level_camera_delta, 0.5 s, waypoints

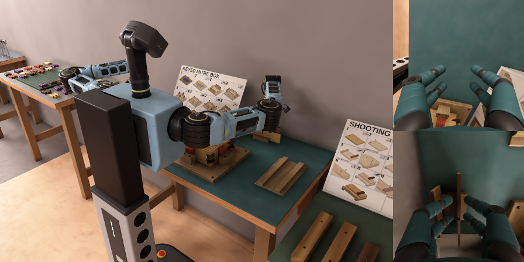R 311 710 1279, 0 100 0, -61 0 -80, 18, tips 19 -17 131, 19 17 131, -19 17 131, -19 -17 131. L -290 646 1421, 0 100 0, 42 0 91, 44, tips 19 30 131, 19 -30 131, -19 -30 131, -19 30 131. Base. Camera 781, -2 49 87, 100 4 0

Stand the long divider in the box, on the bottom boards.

R500530500500500500499i500500500m500500500r500500500 L500500500500500500501t500500500i500500500m500501500 B500500500
